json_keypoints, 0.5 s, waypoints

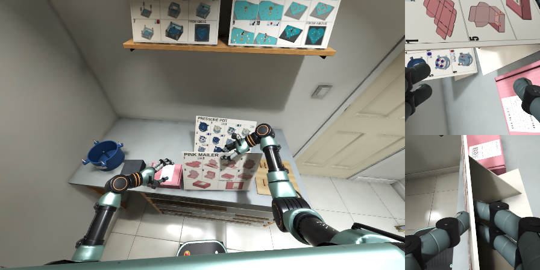R 518 -130 1089, -6 76 -65, 97 -11 -21, 0, tips 0 -9 144, 12 5 146, -12 5 145. L 470 159 1045, 51 -66 -56, -49 31 -81, 80, tips 0 49 145, 12 -48 147, -12 -48 147. Base. Head -3 48. Camera 133 -3 1690, 67 -3 -75, -5 -100 0
{"right": {"points": [524.6, -220.9, 1167.0, 508.0, -129.1, 1090.9, 527.4, -131.2, 1086.7], "thumb": [0.0, -8.9, 144.0], "index": [11.5, 5.2, 145.5], "middle": [-11.5, 4.6, 145.3]}, "left": {"points": [409.3, 237.9, 1111.5, 445.3, 174.3, 1003.9, 494.5, 143.1, 1085.5], "thumb": [0.0, 49.2, 145.5], "index": [11.5, -48.2, 147.0], "middle": [-11.5, -48.1, 146.8]}, "base": [0.0, 0.0, 0.000], "head": [-0.051, 0.839]}

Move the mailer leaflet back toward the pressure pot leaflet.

{"right": {"points": [575.3, -226.5, 1138.1, 553.3, -134.1, 1064.1, 572.4, -136.2, 1058.5], "thumb": [0.0, 15.7, 129.2], "index": [11.5, -14.3, 135.2], "middle": [-11.5, -16.3, 133.3]}, "left": {"points": [408.8, 237.5, 1111.8, 444.7, 174.1, 1004.0, 494.1, 142.8, 1085.9], "thumb": [0.0, 49.5, 145.5], "index": [11.5, -48.5, 147.0], "middle": [-11.5, -48.5, 146.8]}, "base": [0.1, -0.1, 0.000]}
